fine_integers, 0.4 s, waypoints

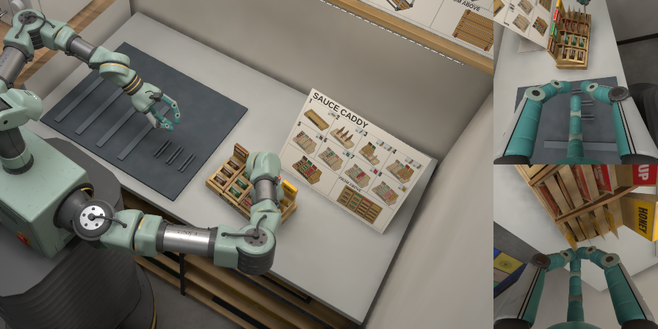R 460 -459 113, 7 -18 -98, 45 -87 19, 0, tips 0 -7 146, 9 5 147, -6 3 146. L 467 -77 223, 17 -70 -69, -92 -37 15, 17, tips 0 17 147, 14 -8 146, -14 -8 146. Base. Camera -289 -754 1575, 48 26 -84, 58 -81 9
45990,-45897,11262,28696,6929,379,0,0,-735,14585,916,464,14667,-575,256,14622,46732,-7684,22308,20956,-13168,7528,1730,0,1689,14653,1426,-824,14641,-1432,-839,14649,0,0,0

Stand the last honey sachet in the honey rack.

46200,-45806,9609,29452,7137,760,0,0,357,14000,-673,-426,13661,928,-533,13624,46768,-7680,22285,20970,-13187,7536,1770,0,1700,14653,1463,-833,14655,-1351,-818,14567,-1,-1,-2
